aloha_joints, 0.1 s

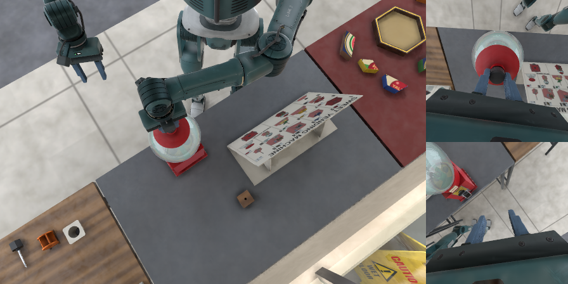R joints 62 94 -48 130 -87 81 22, 365 -358 328, 33 8 -94, 26 -96 1, 49. L joints 101 -11 -86 51 -84 98 -88, 503 -101 348, 2 1 -100, -50 87 0, 31. Torso joints 499. Base. Camera 734 52 1145, -24 -3 -97, -11 99 0
[1.758, -0.189, -1.501, 0.891, -1.474, 1.710, -1.531, 0.28, 1.089, 1.645, -0.843, 2.267, -1.521, 1.416, 0.380, 0.45, 0.499, 0.000, 0.000, 0.000]

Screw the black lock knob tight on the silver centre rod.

[1.748, -0.205, -1.496, 0.871, -1.480, 1.723, -2.047, 0.00, 1.089, 1.646, -0.844, 2.264, -1.520, 1.415, 0.377, 0.45, 0.499, 0.000, 0.000, 0.000]
